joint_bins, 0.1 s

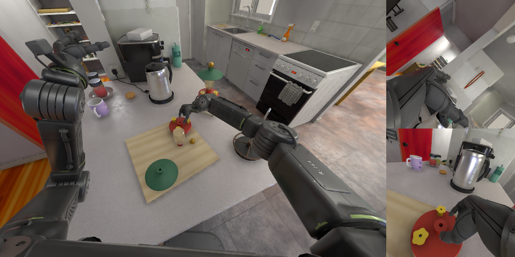R joints 73 5 -81 48 91 -41 11, 650 92 1003, -19 39 -90, 86 51 4, 25, tips 12 14 104, 13 65 105, 5 37 62, -9 34 55, -19 34 49. L joints 35 34 0 140 -1 -76 119, 518 286 1396, 91 -37 17, -36 -93 -12, 81, tips 13 10 103, 18 -89 104, 3 -89 105, -11 -90 102, -24 -88 86. Torso joints 816. Base. Camera 141 -1 1486, 67 4 -74, 6 -100 0

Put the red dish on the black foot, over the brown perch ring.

126 127 128 127 127 130 128 66 128 130 128 128 126 128 128 128 128 128 128 128 129 127 129 128 128 128 128 128 128 128 255 128 128 128 128 128 128 128 128 128 128 128 128 128 128 128 128 128 128 128
